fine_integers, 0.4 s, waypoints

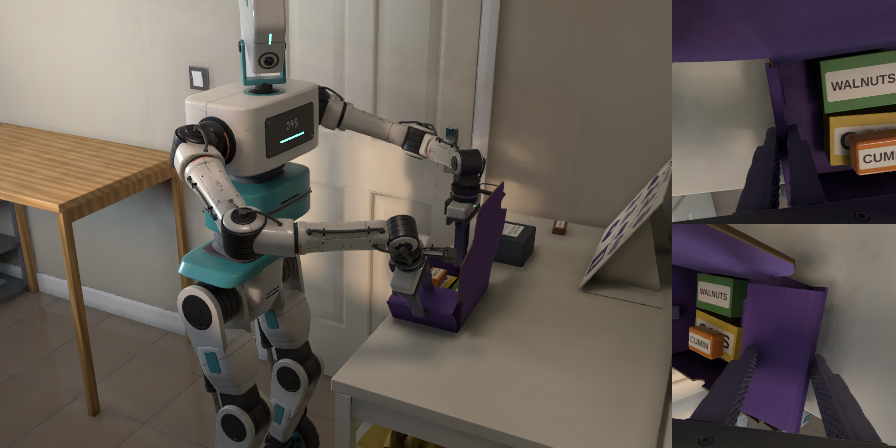R 546 -88 917, -4 56 -82, 7 -82 -57, 56. L 530 169 899, 0 0 -100, 8 -100 0, 9. Base. Camera 1112 -1402 1694, -47 79 -39, 86 52 0
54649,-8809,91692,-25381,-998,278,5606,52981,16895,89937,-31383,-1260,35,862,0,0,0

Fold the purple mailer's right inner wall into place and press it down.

54666,-6877,91777,-27867,-1081,201,5600,52957,16956,89053,-31382,-1197,-56,0,0,0,2
